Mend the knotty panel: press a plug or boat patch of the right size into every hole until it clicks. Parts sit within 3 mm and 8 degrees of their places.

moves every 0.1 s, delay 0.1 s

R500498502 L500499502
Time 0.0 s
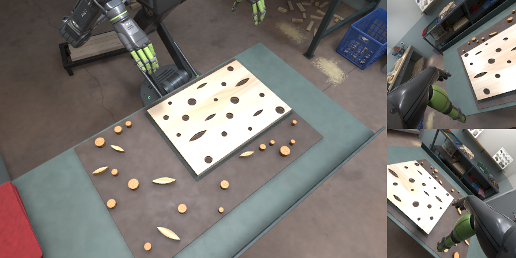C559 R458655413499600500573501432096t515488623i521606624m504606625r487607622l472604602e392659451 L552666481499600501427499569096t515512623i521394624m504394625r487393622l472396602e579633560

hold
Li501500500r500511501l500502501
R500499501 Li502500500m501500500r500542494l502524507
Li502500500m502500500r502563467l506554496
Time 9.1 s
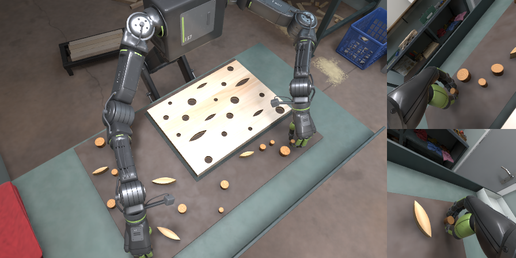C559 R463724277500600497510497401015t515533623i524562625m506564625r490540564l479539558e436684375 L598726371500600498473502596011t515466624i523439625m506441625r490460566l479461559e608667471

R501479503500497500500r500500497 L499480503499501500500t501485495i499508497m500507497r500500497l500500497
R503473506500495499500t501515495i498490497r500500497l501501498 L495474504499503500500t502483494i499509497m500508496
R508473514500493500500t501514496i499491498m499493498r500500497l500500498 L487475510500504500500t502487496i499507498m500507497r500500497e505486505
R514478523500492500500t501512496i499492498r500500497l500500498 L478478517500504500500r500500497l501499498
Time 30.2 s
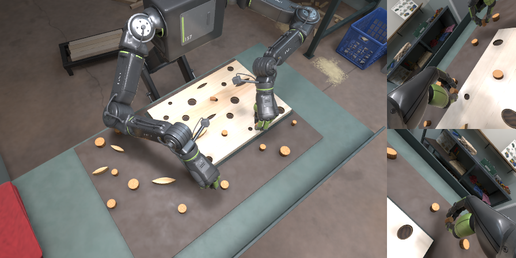C559 R509711331503600497577496436008t515536623i524559625m505559624r490541557l478541552e426693383 L559713383500600497486503599009t515465624i523440625m506441625r490459557l478459552e608662468

R477499545501490501500t501512496i498492497m501495498r499501499 L495510505501503500500t499497499r499498500l500500501
R477499545501491501500 L497509503500503500500t499496499r499499501
R477500545501491500500t500510496i498493497m500496498r500502499 L499505502t500493498i499503499m500503499
R477500545501491500500t500509497i499494498 Lt501492497
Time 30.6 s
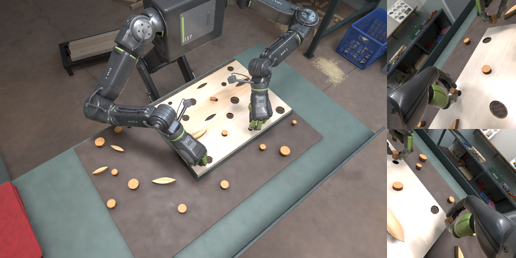C559 R498711353502600498586497449008t515535623i523559625m506559624r490542556l478542551e409689390 L557717385500600497491503600010t514466624i524440625m506441625r490458557l478459552e608664468

R477500544501491500500t500510497r500501500 Lt501492498i499504499m500504498r500499499l501500499
R478500542501491500500t501515495i498491497m500494497e465475520 Lt501492498
R481500537501491500500e470478520 Lt501491498i499505499m500505498
R485500531501491500500i498491497m500493497e478488519 Lr500500499l500499499
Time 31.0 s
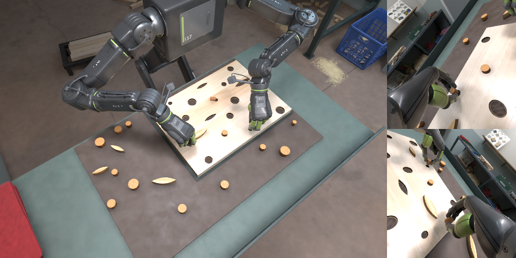C559 R490711369503600498592497460008t515536623i524559625m506559624r490543556l478542551e393679399 L557717385499600497491503600010t515465624i523440625m506441625r490457557l479459551e608664468

R489503522501491500500t501514495 Lt500492498
R493507514500491500500 Lt500494498i500503499m500503499
R496509508500493500500 Lt500495498i500502499l500500501
R498510505500496501500t501513496i498492497m499494498 Lt500496499i500501499m500502499r500500501l501501501
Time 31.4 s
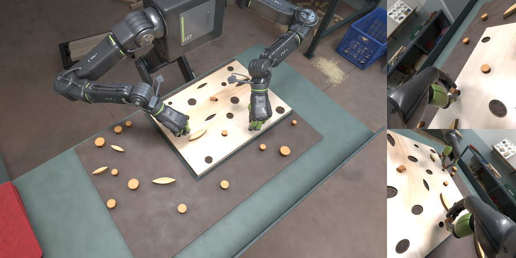C559 R485714378503600499596497473008t515536623i524559625m506559624r490543556l478542551e389681405 L557717385499600497491503600010t515465624i524440625m506441625r490457556l478458551e608664468

R499507503500498501500t501512496 Lt500497499r500501502l501501502
Lt500494499i499503500m500503499r500501502
Rt501511496m500495498 Lt501492498i499504499
Ri499493497m501496498 Lm500504499r500499499l500500499
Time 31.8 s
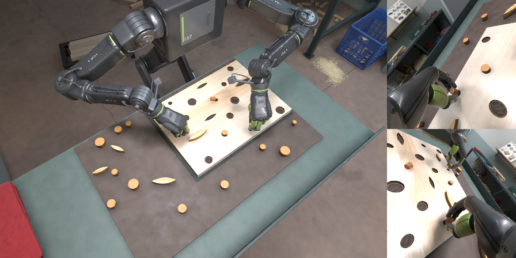C559 R485716378502600499597497475008t515536623i523559625m505559624r490543556l478542551e389681406 L557717385499600497491502600010t515465624i524440625m506441625r490458558l479459553e608664468

Lt501494498i500503499m500503498
Lt500496499i500502500m500503499
Rt501513496i498492498m500494498 Lt500497499m500502499r500500501l500500501
Rt502515495i498491497m500493497 Lr500501502
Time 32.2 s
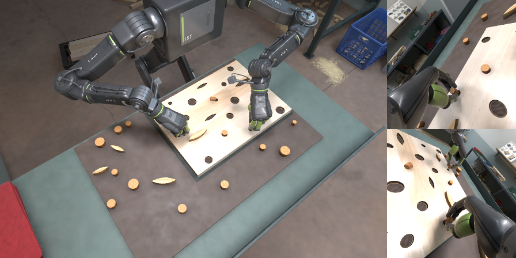C559 R485716378502600499597497475008t515536623i524559625m506559624r490543556l478542551e389681406 L557717385499600497491503600010t515466624i524440626m507441625r490457557l478459552e608664468

Li500501499l501501502
R500501501500500498500t501513495m500494497
R499504500500500496500t501512496i498492497 Lr500500501
R499505500500500497500t501511497m499495498 Lt500496499i499502499l500500501
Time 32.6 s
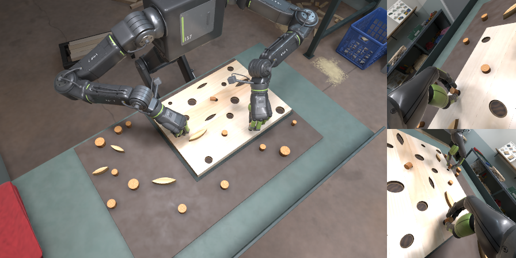C559 R485717378505600499597495475008t515536623i524559625m506559624r490543556l478542551e389683408 L557717385499600497491503600011t515466624i524439625m507441625r490458559l479460554e608664468

R500504500i499493497 Lt501494498i499503499
R501504500m500496498 Lt501493498m499503498r500500499l500499499
R501504501t501509497i499495498m500497499 Lt501492498i499504499m499504498r500499498l500499498
R500503501t500503499i499498500m500499500 Lt501491497i499505499m500505498r500499497
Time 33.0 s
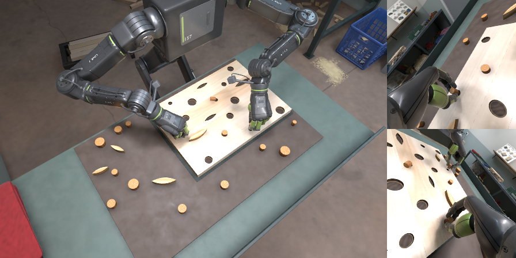C559 R485719378506600499597494475008t515535624i524558624m506558624r490543556l478542551e389684409 L557717385499600497491503600010t515465624i524440625m506441625r490458559l478459554e608664468

R500502501t500499500i499501500m500501500 Lt501490497l500499498
Rt500497500i500503500m500503500 Lr500500498
R501497502t500495500i500505500m500505500 Lt500492497
R501488502499500499500 Lt500493498m499504499
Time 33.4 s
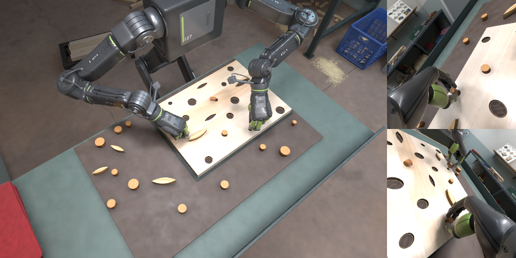C559 R485720378506600499597494475013t515533624i524561625m506561625r490543556l478542551e389685409 L557717385499600497491503600009t515465624i524440625m507441625r490457557l478458551e608664468

R502480501499500498500t500497500r500499502l500499501 Li499504499
R508485499499500498500t500498500i500501500m500502500r500500504l501498505 Lm500503499
R514495497i500501500r500499504l500499503
R511505497500500499500i500501500m501501500r500497504l501498503 L501500501t500494499i500503499
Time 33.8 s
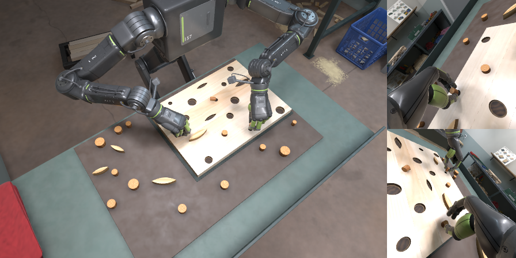C559 R487715377509600498597491475021t515529624i524565625m506565625r490543559l479540554e390682405 L557717385500600497491503600010t515465624i523440625m506442625r490457556l478458551e608664468

R504511499r500498504l501498503 Lt500495499
R501513502r500499505 Lm500502499r500500501l501501501
R501515502t500499501 Lt500496499i500501500m500501499r500500502
R501516502t501498501l500500501 Lt500497499r500501502l501501502
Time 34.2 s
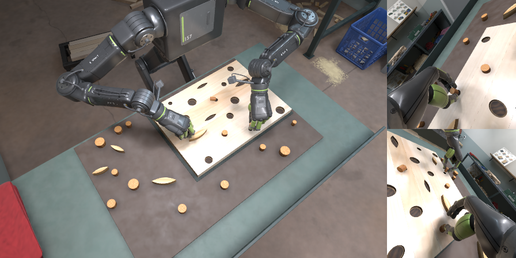C559 R489717376510600497596490475020t514530623i524565625m506565625r490540564l479538558e391683405 L557717386500600497491503600010t515466624i524440625m506441625r490457557l478459552e608664468

R499515502t501497502 Lr500501502l500501502
R499515500l500501501 Li499502499r500501502
R500513499t502494503 Ll500500501
R501504499t502493503
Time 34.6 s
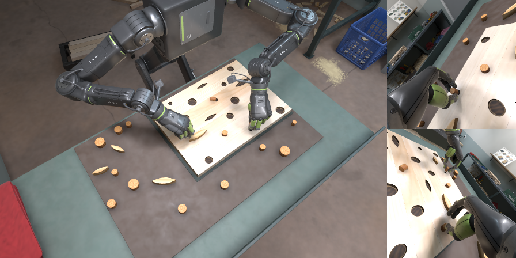C559 R489717376509600497596491475019t514532623i524565625m507565625r490540566l479539559e391682405 L557717386500600497491503600011t515466624i524440625m506441625r490459560l478460554e608664468

R502494499 Lt501494498i500502499m500503499
R502490492500503499500t502493502 L501503499t501493498i500503499r500499499l500500499
R501490482499506499500t500493500i500505500m500505500 L500506501t501492498i499504499m500504499r499499498l500499498
R501493469500509500500t499493499i500509500m500509500l500500501 L500506502t501492498i499505499r499499498
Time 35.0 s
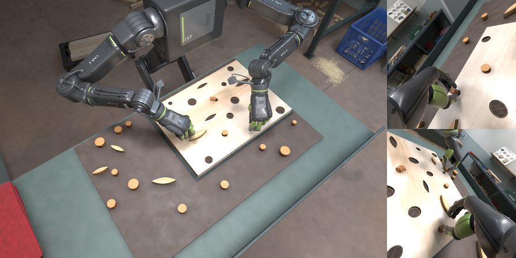C559 R489714373509600498596491472026t516525625i524566625m507566625r490540566l479539559e392681403 L557719385499600498490502600010t515465624i524440625m506441625r490458559l478460554e607665468

R501496458500511501500t499496499 L501504500r500499498l500499498
R501497453500511501500 L502504500t500493498i499504499r500499498
R502498452500511501500 L500504501t500495499i499503499m500503499
R502498453500511501500 L500503502t500498500i500501500m500501500r500500501l500500501
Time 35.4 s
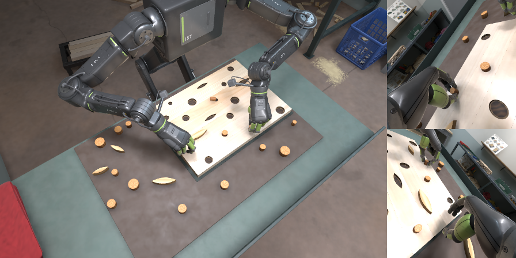C559 R489713354507600498590492457039t515520624i524574625m507574625r490540566l478539560e398683395 L558721385500600498490502600010t515465624i524440625m507441625r490457557l478458551e607666468

R501498454500511501500 Lt500501500i500499500m500499500
R501498454499511501500 Lt500503500i500497500m500497500
R501498453499512501500 L500499501t500505500i500495500m500495500
R501499453500512501500 L500489501498500500500t500507500i500495500m500493500r500502503l500500501e501494500
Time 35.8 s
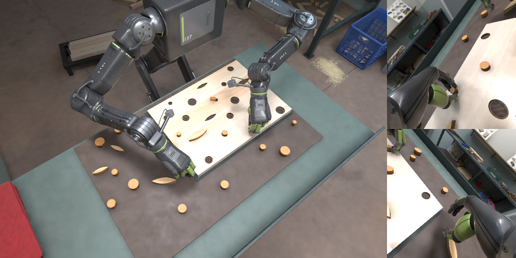C559 R490713333505600497582494443040t515520624i524574625m507574625r490540566l478539560e410687388 L557722385499600497490503600013t515466624i524437625m507439625r490457558l478458552e607666468

R501500454500511501500 L500480500496500500500t500507500i500497500m500496500r500502504l501503503e503490502
R501499460499511501500 L502484494495500500500t500503500r500501502l501501503e501494500
R501500468499512501500 L502495488495500500500r500500502
R500503478500512501500 L502505491t500499500r500500502l500500502
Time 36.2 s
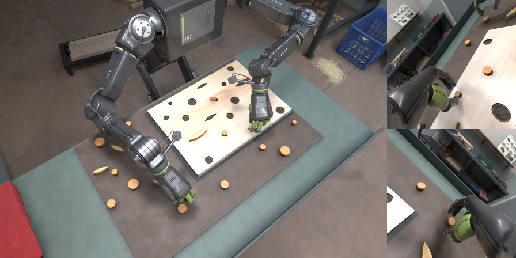C559 R490713311503600498569496427040t515520624i524574625m507574625r490540566l478539560e422688382 L558716381500600491490509599025t515473624i524434626m507434625r490459561l478460555e607664468

R500507486500511501500 L501511497
R500510494499508500500 L500512500r500500502l500500502
R501511498499505500500 L501517501r500500502
R501508499500503501500 L501517501r500500502l501500502
